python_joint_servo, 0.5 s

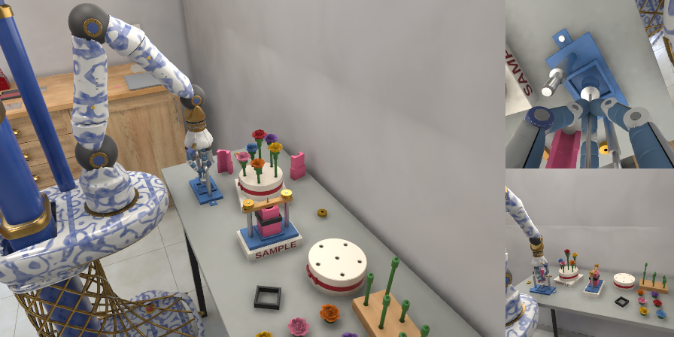R joints 1 6 2 136 0 37 -115, 358 8 91, 0 0 -100, -44 90 0, 0, tips 0 -8 146, 7 4 146, -8 4 147. Torso joints 536. Base. Camera 77 -1016 735, 35 77 -53, 90 -44 -5
arm.servo_j([0.009, 0.109, 0.034, 2.380, 0.001, 0.653, -2.005])
arm.gripper.move(0.000)
arm.move_thumb(0.000, -0.008, 0.146)
arm.move_index(0.007, 0.004, 0.146)
arm.move_middle(-0.008, 0.004, 0.147)
torso.move(0.536)
base.move(0.000, 0.000, 0.000)

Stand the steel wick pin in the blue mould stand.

arm.servo_j([0.009, 0.139, 0.034, 2.393, -0.002, 0.611, -2.003])
arm.gripper.move(0.001)
arm.move_thumb(0.000, -0.005, 0.145)
arm.move_index(0.001, 0.001, 0.143)
arm.move_middle(-0.003, 0.002, 0.144)
